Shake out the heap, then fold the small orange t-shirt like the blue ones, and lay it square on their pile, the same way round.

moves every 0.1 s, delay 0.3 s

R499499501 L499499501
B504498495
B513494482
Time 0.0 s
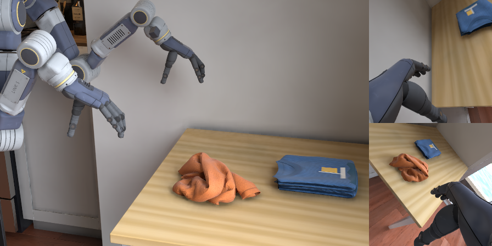C521 R446622554500600500599500511096t515488623i521606624m504606625r487607622l472604602e381631574 L497622661500600500401500489096t515512623i521394624m504394625r487393622l472396602e415620683

B525489466
B535484452
B542480441
B546478436
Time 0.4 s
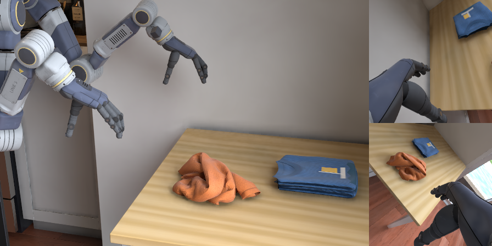C521 R445621552500600500600500508096t515488623i521606624m504606625r487607622l472604602e382630572 L499622658500600500400500492096t515512623i521394624m504394625r487393622l472396602e419620681

B546478436
B542479440
B536483449
B526488463
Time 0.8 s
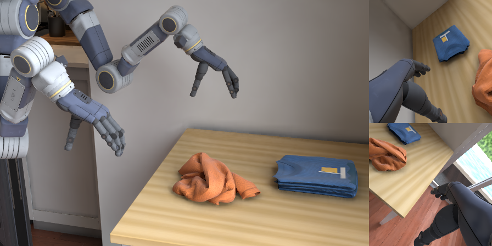C521 R449622528500600500599500489096t515488623i521606624m504606625r487607622l472604602e389631562 L522623621500600500401500511096t515512623i521394624m504394625r487393622l472396602e443620664

B514493480
hold
hold
L498499503
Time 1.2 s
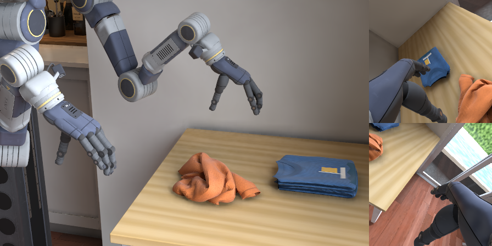C521 R447622510500600501597501475096t515488623i521606624m504606625r487607622l472604602e393631552 L532622592500600501403499525096t515512623i521394624m504394625r487393622l472396602e463620644

hold
hold
R501501499
hold
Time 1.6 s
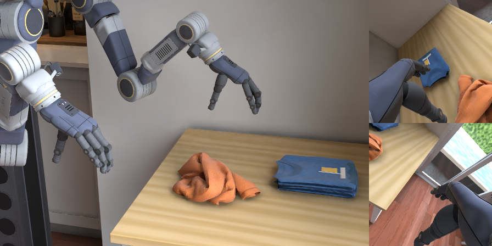C521 R445621511500600500597500474096t515488623i521606624m504606625r487607622l472604602e393631552 L531622593500600500403500525096t515512623i521394624m504394625r487393622l472396602e463620643

hold
hold
hold
R507501506500497500500t500507501i500493501m500492500r500493500l500495503 L497502502500503500500t500493501i500507501m500508500r500508500l500505503
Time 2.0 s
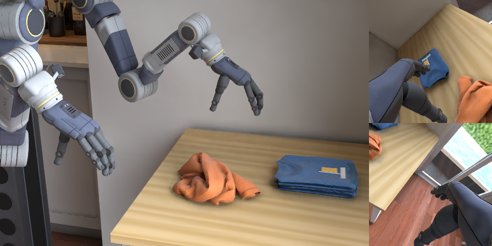C521 R446622510500600500597500475096t515488623i521606624m504606625r487607622l472604602e393631551 L532622592500600500403500525096t515512623i521394624m504394625r487393622l472396602e464620642

R516504511500493500500t500512501i500488501m500488500r500488500l500491505e508501502 L495503503500506500500t500489501i500512501m500512500r500512500l500509505
R521505515500492500500t500508501i500493501m500488500r500488500l501491504 L493504505500506500500t500488501i500513501m500512500r500512500l501509504
R524505518500492500500t500505500i500496500m500495500r500495500l501496502 L492505506500506500500t500488500i500511500m500512500r500512500l501510504
R527506520500492500500t500503500m500499500r500497500l500498501 L490507505500507500500t500495500i500502500m500501500r500506500l500505502
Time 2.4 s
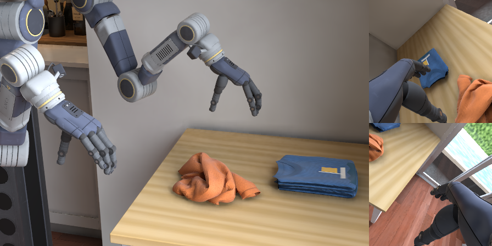C521 R448622512500600500597500478094t515492624i521601625m504602625r488602622l472602604e393631552 L531623593500600500404500529094t515508624i521399625m504398625r488398622l472398604e463620643

R530507522500492499500t500511501i500494500m500499500r500499500 L489507505499507500500t500485500i500506500m500504500r500505500l500505502
R533507523499493499500t500503500i500500499 L489508506499506500500t500497500i500501500m500501500
R534507524499493500500t500508500i500497500m500496500 L489509507500506500500t500489500i500506500m500505500
R536508525500492500500t500496499i500501500m500499500 L487509507500507500500t500504500i500501500
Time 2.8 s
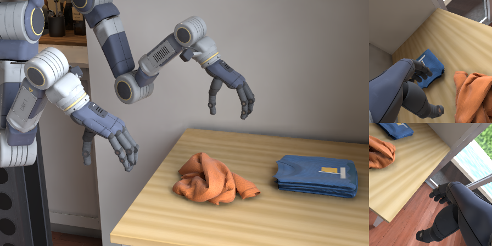C521 R460625520499600501600501490078t515500624i521594626m504594625r488593622l472595607e396631552 L528626595500600500408500538071t515495624i521410626m504409625r488411622l472409608e460623646

R537509526500492499500 L486509507500507500500
R537509526500493499500t500495500 L486510507500506500500
R537509526500493499500 L486511508500506500500
R537509525500492499500 L486511508500506500500
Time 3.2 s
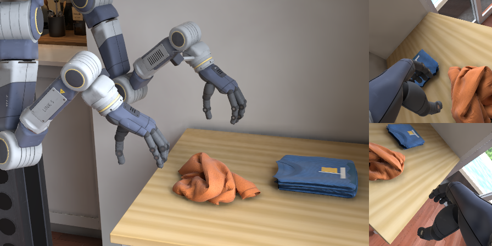C521 R476629530499600500600501502072t515505624i521592625m504591625r488593622l472594607e399630549 L522630597500600500412500547060t515489625i521415626m504413625r488413622l473411609e455626650

R536509525500492499500e518491478 L486510508500506500500
R534509524500493499500e520491480 L486510508500507500500
R533509523500493499500e522491484 L485511508500507500500
R532509523500492499500e524490487 L485511507500506500500
